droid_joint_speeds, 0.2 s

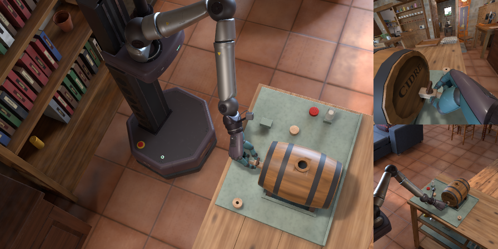R joints -27 68 -49 101 13 -15 107, 658 -172 93, 72 4 -70, 8 -100 2, 5, tips 14 34 123, 15 64 126, 7 45 62, -10 43 56, -22 42 51. Torso joints 753. Base. Camera 892 -639 1547, -34 29 -90, 84 53 -14

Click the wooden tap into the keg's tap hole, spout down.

[0.00, -0.02, 0.00, 0.03, -0.01, -0.02, -0.01, 0.97, -0.028, -0.166, 0.083, -0.040, 0.188, 0.098, 0.000, 0.000, 0.000, 0.000, 0.000, 0.000, 0.000, 0.000, 0.000, 0.000, 0.000, 0.000, 0.00]
